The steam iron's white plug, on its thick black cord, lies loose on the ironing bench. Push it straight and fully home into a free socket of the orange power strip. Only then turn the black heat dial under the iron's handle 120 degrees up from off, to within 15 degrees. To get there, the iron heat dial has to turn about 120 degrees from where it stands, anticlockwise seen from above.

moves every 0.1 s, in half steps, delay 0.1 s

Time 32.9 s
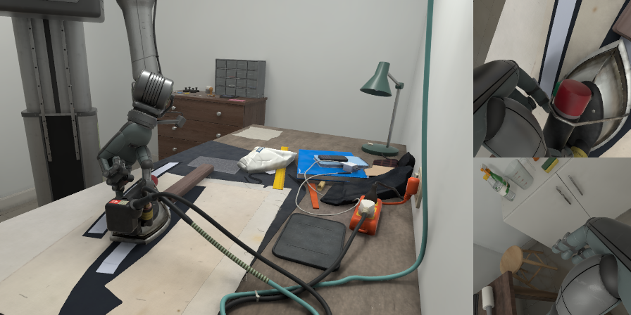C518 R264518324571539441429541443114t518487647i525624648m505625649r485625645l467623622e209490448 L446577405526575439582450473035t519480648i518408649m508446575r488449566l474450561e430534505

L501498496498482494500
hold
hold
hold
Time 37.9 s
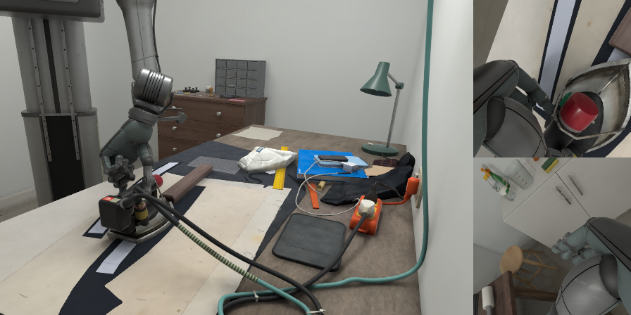C518 R264518324571539441429541443114t518487647i525624648m505625649r485625645l467623622e209490448 L446576409523576440580449467035t518481648i518408649m508448580r489452572l475453565e430534507

Li501512498m500500496r499499497l500500497
L501498502500502500500
L503500503500508500500m500499497r499499497l500499498
L506500505500514500500
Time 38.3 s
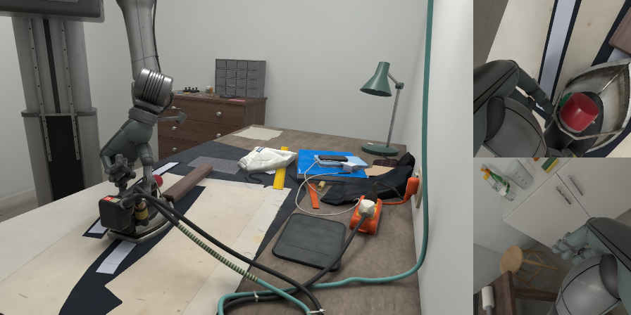C518 R264518324571539441429541443114t518487647i525624648m505625649r485625645l467623622e209490448 L446576409523576440579450466035t518481648i518409649m508448576r488451569l475453562e431534507

L509500508498520499500
L509500508498522499500m500499499r500498499l500499499
L509500508498522499500
L509498508499522498500
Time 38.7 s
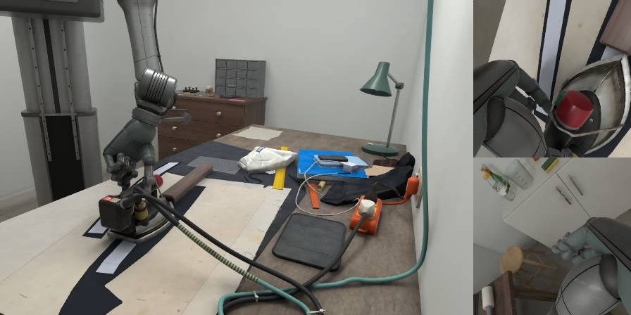C518 R264518324571539441429541443114t518487647i525624648m505625649r485625645l467623622e209490448 L447576410516576437575449458035t518481648i518409649m508447574r488449567l474451561e434534507

L508498506499516498500
hold
hold
hold
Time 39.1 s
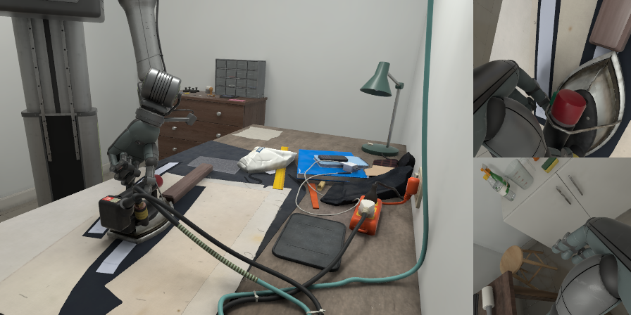C518 R264518324571539441429541443114t518487647i525624648m505625649r485625645l467623622e209490448 L447576411512576436572449452034t518480648i518409649m508446574r488449567l474451560e436534507

hold
Lt500495499i501506499
Lt499500500i499500500
Lt500501500i500499500
Lt500501500
Lt500501500i501500500
Lt500502500i500499500
Lt500506500i500495500m500500501r500500501l500500501
Lt500509500i500491500m500501506r500502505l501503503
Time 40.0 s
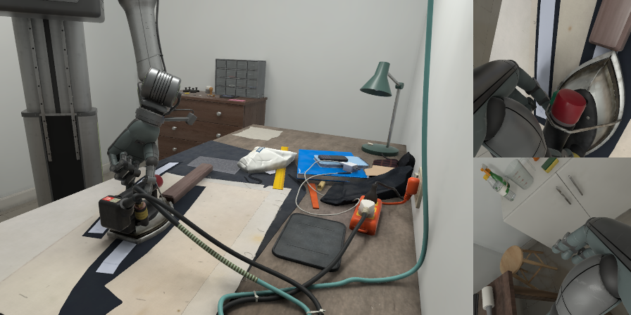C518 R264518324571539441429541443114t518487647i525624648m505625649r485625645l467623622e209490448 L447576411512576436571448453039t518483648i518405649m508446574r488449567l474451561e436534507

Li500491500m500501507r500501504l501502506
Li500496500m500500507r500502508l500501504
Lm500500507l500500506
Lm500500506r500501505
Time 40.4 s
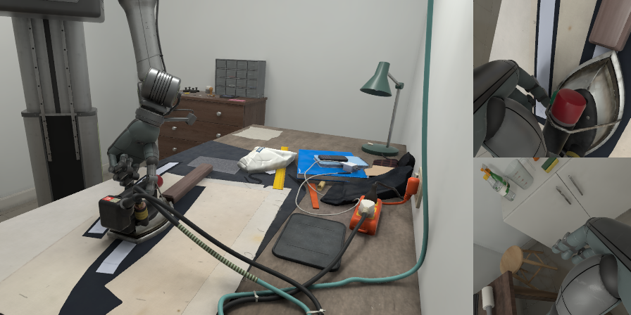C518 R264518324571539441429541443114t518487647i525624648m505625649r485625645l467623622e209490448 L447576410512576436571448453050t518490648i518398649m508447583r488451575l474453566e436534507

Lm500501505l501501504
Lr500500502l501500502
L501498502
L501496502m500500501
L501488502l500500501
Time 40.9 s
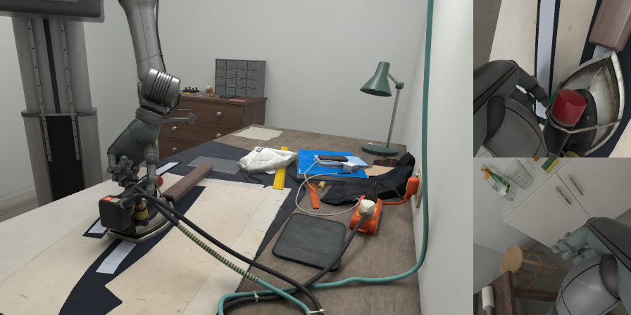C518 R264518324571539441429541443114t518487647i525624648m505625649r485625645l467623622e209490448 L447576411512576436571448453049t518491648i518398649m507448588r488452578l475453570e436534507

L501476502
L501464502
L501454504
L502442506
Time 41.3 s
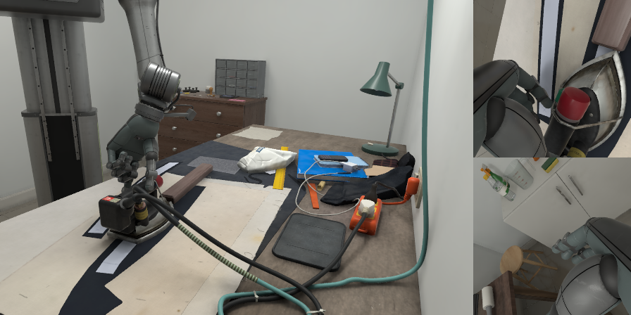C518 R264518324571539441429541443114t518487647i525624648m505625649r485625645l467623622e209490448 L447572411512576436571448453050t518491648i518398649m507448588r488452578l474453571e436533507

L503428510499498502500
L509416516497492509500
L518406526493486519500
L526402536492480528500
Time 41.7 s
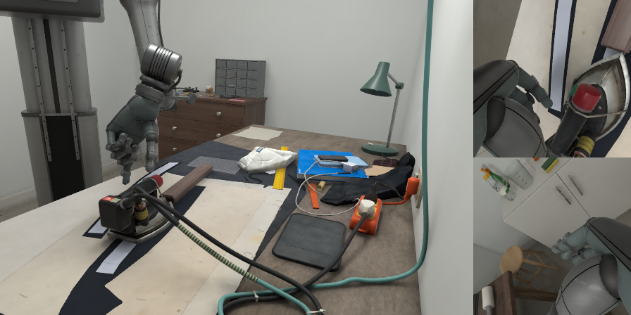C518 R264518324571539441429542443114t518487647i525624648m505625649r485625645l467623622e209490448 L448560412512575435575450456050t518491648i518398649m507448588r488452578l474453571e443532507

L530400543490476535500
L524416539491480532500
L516446526
L507474515495494512500
